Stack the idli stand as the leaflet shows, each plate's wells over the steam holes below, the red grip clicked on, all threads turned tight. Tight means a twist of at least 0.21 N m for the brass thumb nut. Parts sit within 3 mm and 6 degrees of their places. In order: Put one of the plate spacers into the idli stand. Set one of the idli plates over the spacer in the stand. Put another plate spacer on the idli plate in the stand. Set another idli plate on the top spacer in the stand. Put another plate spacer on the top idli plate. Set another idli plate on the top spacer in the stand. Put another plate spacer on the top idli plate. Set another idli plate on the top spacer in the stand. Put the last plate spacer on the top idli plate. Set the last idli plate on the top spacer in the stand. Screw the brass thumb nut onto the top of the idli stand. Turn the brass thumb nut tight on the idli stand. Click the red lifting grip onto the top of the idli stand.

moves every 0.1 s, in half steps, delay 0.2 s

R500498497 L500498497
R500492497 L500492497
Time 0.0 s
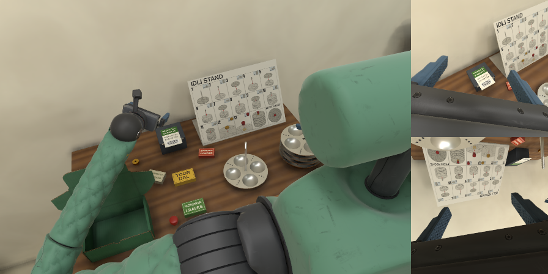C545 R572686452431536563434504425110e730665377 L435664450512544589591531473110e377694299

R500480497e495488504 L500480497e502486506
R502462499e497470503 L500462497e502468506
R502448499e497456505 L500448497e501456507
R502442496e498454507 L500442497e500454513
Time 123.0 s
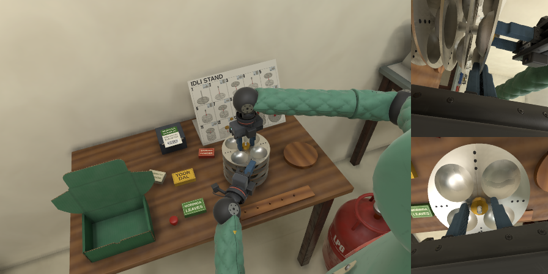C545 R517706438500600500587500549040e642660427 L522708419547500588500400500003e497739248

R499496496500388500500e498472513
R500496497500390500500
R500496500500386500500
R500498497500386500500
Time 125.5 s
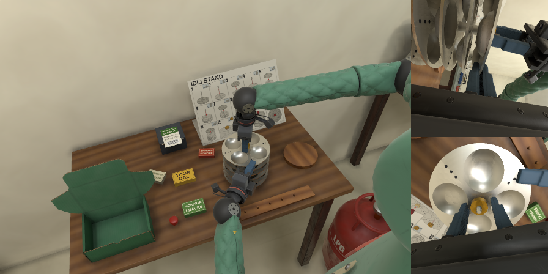C545 R517706438500600500481500402040e642637435 L522708419547500588500400500003e497739248

R499496496
hold
hold
R499496496500508500500
R499498496500524500500
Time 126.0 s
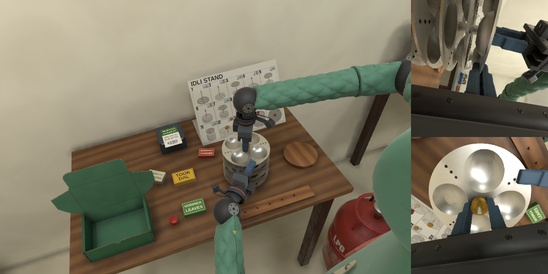C545 R517706438500600500481500402028e642637435 L522708419547500588500400500003e497739248

R499500496500544500500
R499500496500564500500
R499500496500584500500e496512498
R499500496500600500500
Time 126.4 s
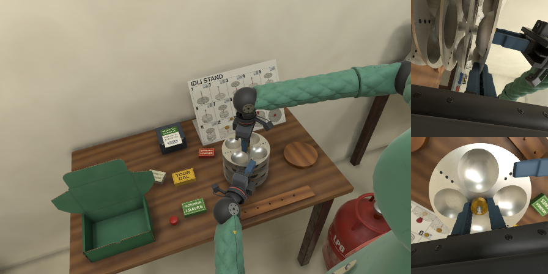C545 R517706438500600500460500408028e642638435 L522708419547500588500400500003e497739248

R499500496500610500500
R499500496500616500500
R499500496500616500500
R499500496500614500500
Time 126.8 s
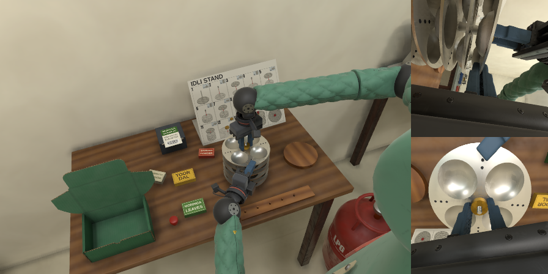C545 R517706438500600500409500458028e642641434 L522708419547500588500400500003e497739248

R499500496500614500500e495522494
R499500496500612500500
R499500496500614500500
R499500496500616500500
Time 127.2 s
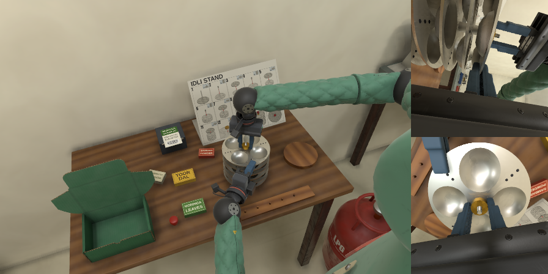C545 R517706438500600500407500537028e643645433 L522708419547500588500400500003e497739248

R499500496500616500500
R499500496500614500500e494524492
R499500496500612500500
R499500496500614500500
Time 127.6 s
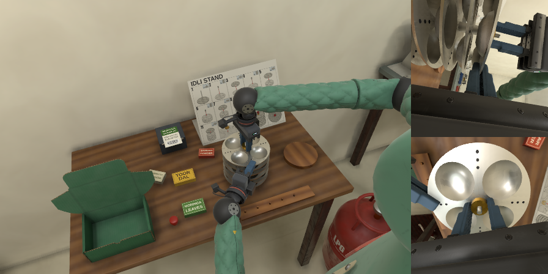C545 R517707438500600500465500594028e643651431 L522708419547500588500400500003e497739248

R499500496500614500500
R499500496500614500500
R499500496500616500500e494528490
R499500496500616500500
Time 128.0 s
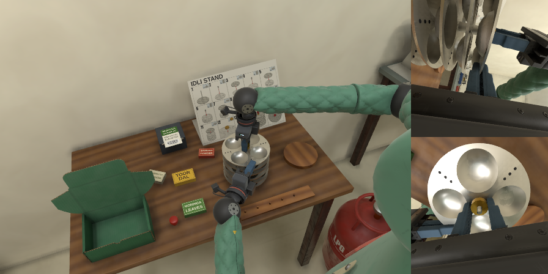C545 R517707438500600500543500590028e642656429 L522708419547500588500400500003e497739248

R499500496500614500500
R499500496500614500500
R499500496500614500500e493534485
R499500496500614500500
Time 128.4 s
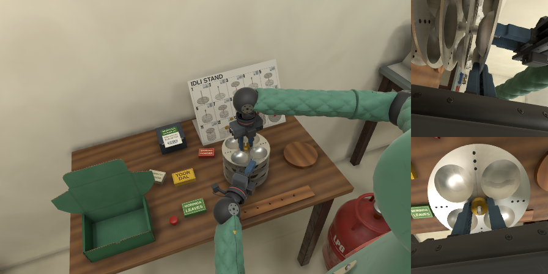C545 R517707438500600500596500529028e642661426 L522708419547500588500400500003e497739248

R499500496500616500500
R499500496500612500500
R499500496500606500500e490534482
R499500496500594500500
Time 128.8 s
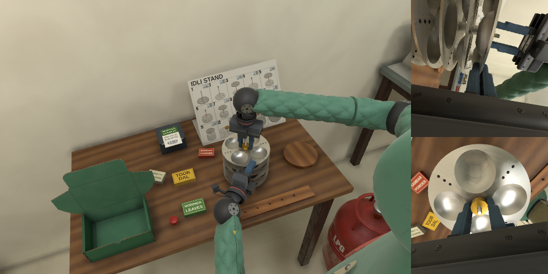C545 R517707438500600500586500450028e641668423 L522708419547500588500400500003e497739248

R499500496500580500500
R499498496500558500500
R499496496500534500512
R499496496500516500500
